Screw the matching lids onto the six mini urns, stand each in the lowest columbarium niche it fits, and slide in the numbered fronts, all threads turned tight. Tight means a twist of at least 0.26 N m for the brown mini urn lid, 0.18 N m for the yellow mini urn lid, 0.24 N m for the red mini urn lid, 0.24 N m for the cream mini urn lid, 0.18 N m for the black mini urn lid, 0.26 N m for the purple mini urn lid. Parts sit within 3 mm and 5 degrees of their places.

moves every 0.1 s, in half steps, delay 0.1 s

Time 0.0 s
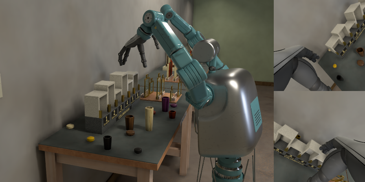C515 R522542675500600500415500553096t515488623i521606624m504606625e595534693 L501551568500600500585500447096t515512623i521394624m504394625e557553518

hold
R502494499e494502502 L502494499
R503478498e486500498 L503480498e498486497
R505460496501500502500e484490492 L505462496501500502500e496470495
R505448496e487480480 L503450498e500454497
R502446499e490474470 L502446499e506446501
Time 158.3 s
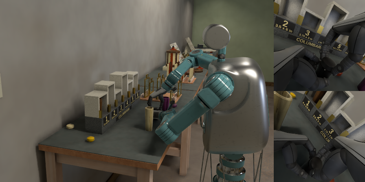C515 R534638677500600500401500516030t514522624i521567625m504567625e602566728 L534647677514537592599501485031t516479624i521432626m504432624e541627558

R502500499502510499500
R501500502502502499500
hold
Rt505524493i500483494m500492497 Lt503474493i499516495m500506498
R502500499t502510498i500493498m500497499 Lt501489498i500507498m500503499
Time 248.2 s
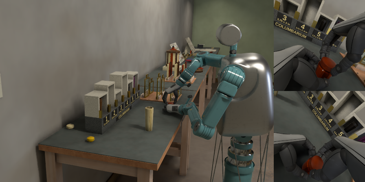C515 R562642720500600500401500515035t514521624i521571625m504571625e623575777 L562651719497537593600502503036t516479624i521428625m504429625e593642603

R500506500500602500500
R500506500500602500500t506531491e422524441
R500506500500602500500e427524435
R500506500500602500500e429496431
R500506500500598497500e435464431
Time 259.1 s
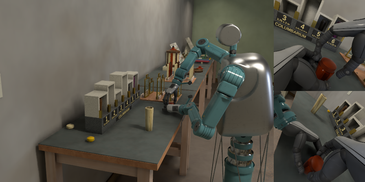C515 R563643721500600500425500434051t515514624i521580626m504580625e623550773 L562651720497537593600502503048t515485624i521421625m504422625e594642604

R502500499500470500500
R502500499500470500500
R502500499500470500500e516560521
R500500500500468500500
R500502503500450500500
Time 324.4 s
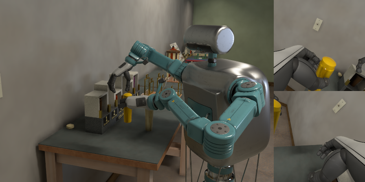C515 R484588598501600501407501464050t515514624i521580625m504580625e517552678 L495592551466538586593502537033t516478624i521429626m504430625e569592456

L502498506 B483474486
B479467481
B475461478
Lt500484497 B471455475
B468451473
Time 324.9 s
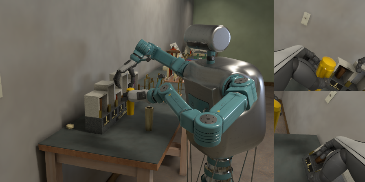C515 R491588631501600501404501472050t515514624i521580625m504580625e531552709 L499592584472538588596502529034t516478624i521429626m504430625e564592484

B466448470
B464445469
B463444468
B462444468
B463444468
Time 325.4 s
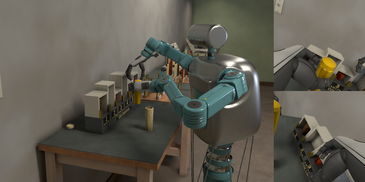C515 R507588681501600501401501483050t515514624i521580625m504580625e556552753 L509592633483538591598502517034t515478625i521429626m504430625e562592526

B464446470
Lt503483496i500512497 B466449471
B469453473
B473457476
B476463479
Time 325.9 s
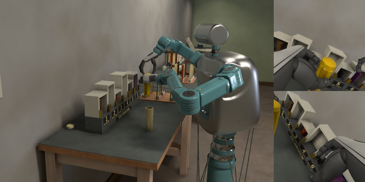C515 R527588724501600501400501494050t515514624i521580625m504580625e582552790 L523592676493538592600502507034t515478625i521429626m504430625e564592563

B480469483
B485476487
B490484491
B495492495
hold
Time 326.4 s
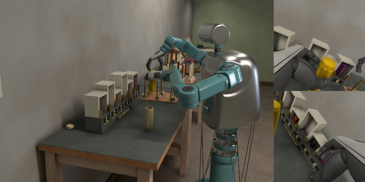C515 R536588741501600501400501499050t515514624i521580625m504580625e595552805 L530592693497538592600502502034t515478625i522429626m504430625e566592579

hold
hold
hold
hold
L495502494500496500500
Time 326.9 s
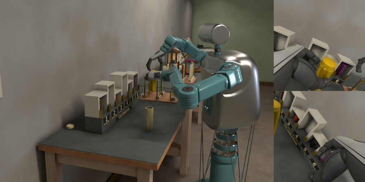C515 R536588741501600501400501499050t515514624i521580625m504580625e595552805 L530592693497538592600502502034t515478625i522429626m504430625e566592579

L487504487500490500500
L477508477500480500500
L467512467500470500500
L460514460502466499500
L458516459502464499500
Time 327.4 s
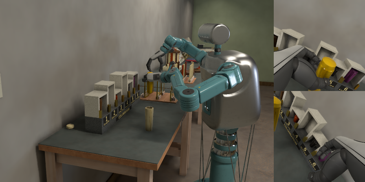C515 R536588741501600501400501499050t515514624i521580625m504580625e595552805 L524594687482538591598502519034t515478625i522429626m504430625e567595579

L456518458500462500500e503518508
L457516460501462502500e499514511
L457516460501462502500
L457516460500462500500
L457516460500462500500
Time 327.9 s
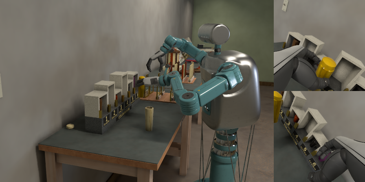C515 R536588741501600501400501499050t515514624i521580625m504580625e595552805 L510599674450537578584501554034t515478625i522429626m504430625e568601582

L457516460502462499500
L455516461502462499500e493508523
L454516460500462500500e491504524
L455516461500462500500e491506527
L455518461500464500500e490510530
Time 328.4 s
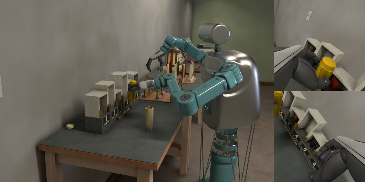C515 R536588741501600501400501499050t515514624i521580625m504580625e595552805 L497603663426537557561500579034t515478625i522429626m504430625e566604588

L454516462500464500500e491514534
L454514462500462500500e494526542
L451514469500466500500e496526548
L450514478500472500500e499526548
L457510490501482502500
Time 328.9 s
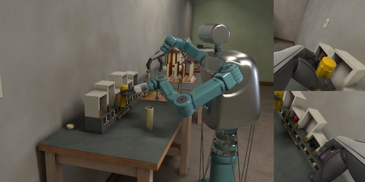C515 R536588741501600501400501499050t515514624i521580625m504580625e595552805 L484607653413537532534500594034t515478625i522429626m504430625e564609599

L467508503
L481502505
L494500502500500500500
hold
hold
hold
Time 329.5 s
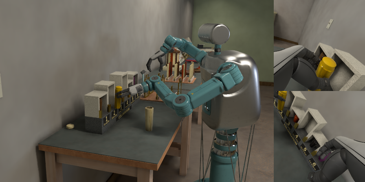C515 R536588741501600501400501499050t515514624i521580625m504580625e595552805 L479608653412537529531500595034t515478625i522429626m504430625e564610602

L494500502498500497500
L485502504496500495500
L476502505497500492500
L470504507496500491500
L470504510
L476506508498500497500
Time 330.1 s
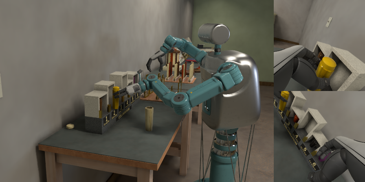C515 R536588741501600501400501499050t515514624i521580625m504580625e595552805 L474609654414543528531501595034t515478625i522429626m504430625e561607607

L485506504
L494506502
hold
hold
hold
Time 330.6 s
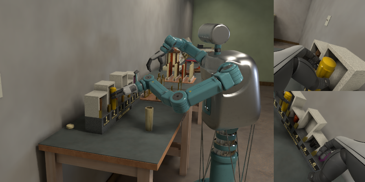C515 R536588741501600501400501499050t515514624i521580625m504580625e595552805 L471610655414543527531501595034t516478625i522429626m504430625e561607609

Lt502491499i499506499m500502500
Lt500501500i499500500m500501500
Li500499500m500499500
Lt500501500i500499500m500498500
Lt500501500i501498500m500497500
Lt500502500i500497500m500497500
L506500498t500507500i500493500m500493500
L515500493t500505500
L527500489
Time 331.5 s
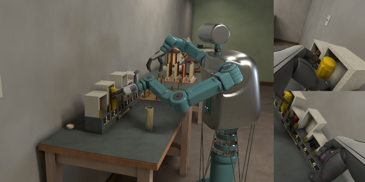C515 R536588741501600501400501499050t515514624i521580625m504580625e595552805 L472611655414544527531501595046t516484625i521422626m504423626e561608608

L535504486i500499500e509508473
L530516490
L518528494
L509530498
L502524499
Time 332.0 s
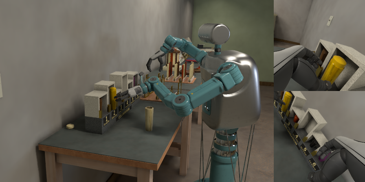C515 R536588741501600501400501499050t515514624i521580625m504580625e595552805 L479615652414544527531501595050t515486625i521420626m504421626e564611603

hold
L500506500
hold
hold
hold
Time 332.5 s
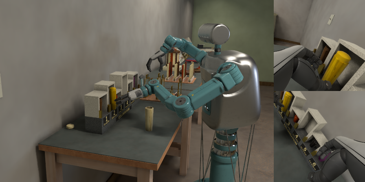C515 R536588741501600501400501499050t515514624i521580625m504580625e595552805 L479617652414544527531501595050t515486625i521420626m504421626e565612603

hold
Lt500499500i500501500m500501500
L497512500501500502500t500493500i500507500m500507500
L493524500502502503500t500488500i500512500m500512500
L491532502504502505500t500488500i500513500m500512500
L493534500503500508500t500488500i500513500m500512500
L493534500502500506500t500493500i500507500m500506500
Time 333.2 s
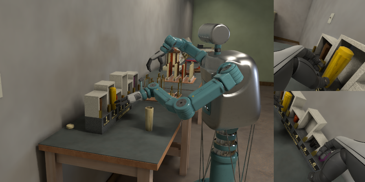C515 R536588741501600501400501499050t515514624i521580625m504580625e595552805 L478623652413540529531500595023t516473625i522435626m504435626e567615604

L494530502504500505500t500495499i500505499m500505499e513522510
L492518503502500503500t500499499i500503499e510518513
L490508503t500494498i499505498m500503499
L485500504t499500500i500501500m501500500
L480500507t500495499i500503499m500501500
